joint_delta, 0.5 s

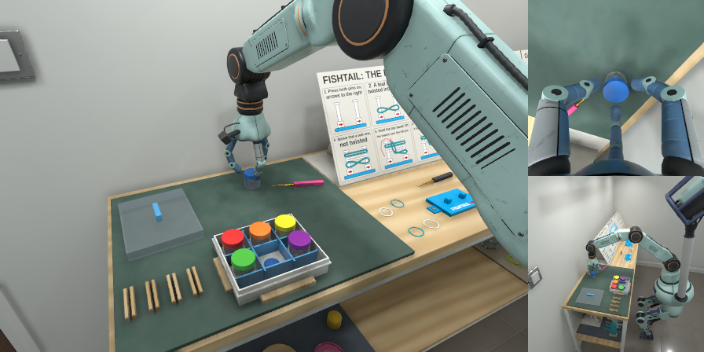R joints -8 38 66 -2 65 9, 595 88 62, 0 0 -100, 100 0 0, 51, tips 0 -34 146, 29 17 146, -29 17 146. Torso joints 161. Base. Camera -40 334 440, 79 -35 -51, -41 -91 0

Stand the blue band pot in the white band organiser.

R500503504500492500492t500504500i496498500m504498500 B500500500
